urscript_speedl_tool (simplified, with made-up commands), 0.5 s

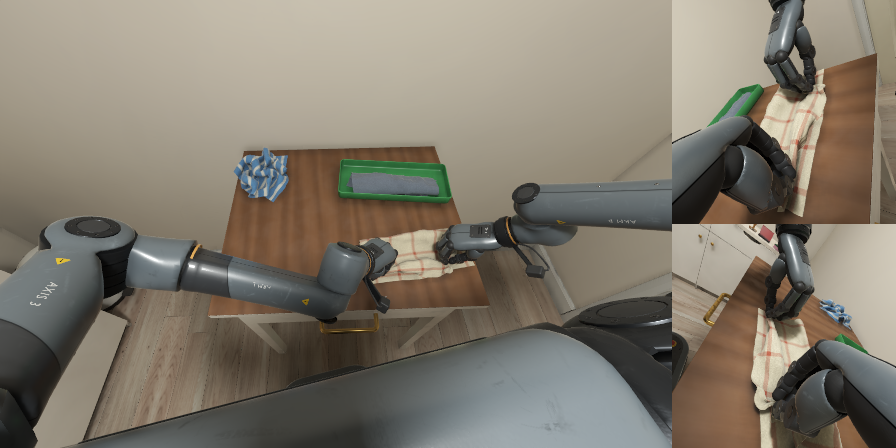R 286 612 300, -5 100 0, -95 -5 31, 0, tips 17 42 122, 24 56 124, 6 56 124, -13 52 121. L 104 612 266, 5 100 2, -67 5 -74, 0, tips 17 -44 121, 24 -53 123, 6 -56 123, -13 -52 121. Base. Head -13 56. Camera 1438, 0 83 55, 100 0 0

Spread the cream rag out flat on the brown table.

right: speedl(in_tool([0.001, -0.002, 0.002, -0.03, -0.04, 0.00]), a=5)
right: rq_move(255)
right: set_thumb([0.000, 0.000, 0.000])
right: set_index([0.000, 0.000, 0.000])
right: set_middle([0.000, 0.000, 0.000])
right: set_ring([0.000, 0.000, 0.000])
left: speedl(in_tool([0.001, 0.000, 0.002, 0.04, -0.02, 0.00]), a=5)
left: rq_move(254)
left: set_thumb([0.000, 0.000, 0.000])
left: set_index([0.000, 0.000, 0.000])
left: set_middle([0.000, 0.000, 0.000])
left: set_ring([0.000, 0.000, 0.000])
set_base([0.000, 0.000, 0.000])
set_head([0.00, 0.00])
